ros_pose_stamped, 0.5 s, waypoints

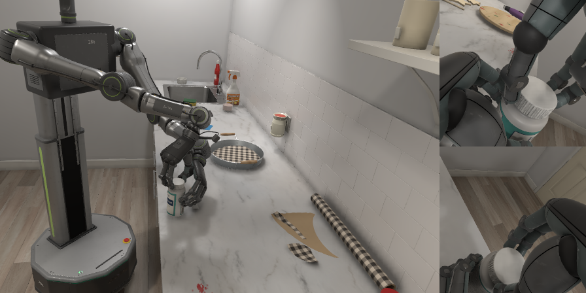R 784 -113 1045, -1 -1 -100, -18 -98 1, 44, tips 18 22 148, 28 84 149, 8 84 149, -12 51 67, -26 49 61. L 786 -109 987, -22 -83 -51, -97 25 0, 56, tips 17 -17 148, 25 -90 149, 5 -91 149, -15 -87 145, -33 -87 130. Camera 1440 -909 1667, -48 78 -42, 83 55 8
right_pose: {position: {x: 0.7842, y: -0.1130, z: 1.0449}, orientation: {x: 0.996, y: -0.089, z: -0.003, w: 0.007}}
right_gripper: {position: 0.0444}
right_thumb: {thumb_x: 0.0182, thumb_y: 0.0220, thumb_z: 0.1482}
right_index: {index_x: 0.0284, index_y: 0.0841, index_z: 0.1492}
right_middle: {middle_x: 0.0075, middle_y: 0.0842, middle_z: 0.1488}
right_ring: {ring_x: -0.0118, ring_y: 0.0509, ring_z: 0.0668}
right_little: {little_x: -0.0260, little_y: 0.0493, little_z: 0.0605}
left_pose: {position: {x: 0.7865, y: -0.1092, z: 0.9873}, orientation: {x: 0.530, y: -0.687, z: 0.302, w: 0.394}}
left_gripper: {position: 0.0562}
left_thumb: {thumb_x: 0.0175, thumb_y: -0.0169, thumb_z: 0.1481}
left_index: {index_x: 0.0246, index_y: -0.0904, index_z: 0.1494}
left_middle: {middle_x: 0.0047, middle_y: -0.0914, middle_z: 0.1493}
left_ring: {ring_x: -0.0152, ring_y: -0.0869, ring_z: 0.1449}
left_little: {little_x: -0.0332, little_y: -0.0870, little_z: 0.1297}

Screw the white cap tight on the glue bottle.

right_pose: {position: {x: 0.7856, y: -0.1107, z: 1.0448}, orientation: {x: 0.996, y: -0.089, z: -0.002, w: 0.000}}
right_gripper: {position: 0.0486}
right_thumb: {thumb_x: 0.0180, thumb_y: 0.0198, thumb_z: 0.1483}
right_index: {index_x: 0.0286, index_y: 0.0872, index_z: 0.1494}
right_middle: {middle_x: 0.0084, middle_y: 0.0865, middle_z: 0.1490}
right_ring: {ring_x: -0.0120, ring_y: 0.0512, ring_z: 0.0666}
right_little: {little_x: -0.0252, little_y: 0.0484, little_z: 0.0610}
left_pose: {position: {x: 0.7843, y: -0.1124, z: 0.9879}, orientation: {x: 0.528, y: -0.687, z: 0.304, w: 0.396}}
left_gripper: {position: 0.0414}
left_thumb: {thumb_x: 0.0206, thumb_y: -0.0593, thumb_z: 0.1372}
left_index: {index_x: 0.0242, index_y: -0.0670, index_z: 0.1442}
left_middle: {middle_x: 0.0055, middle_y: -0.0769, middle_z: 0.1452}
left_ring: {ring_x: -0.0143, ring_y: -0.0827, ring_z: 0.1443}
left_little: {little_x: -0.0331, little_y: -0.0869, little_z: 0.1297}
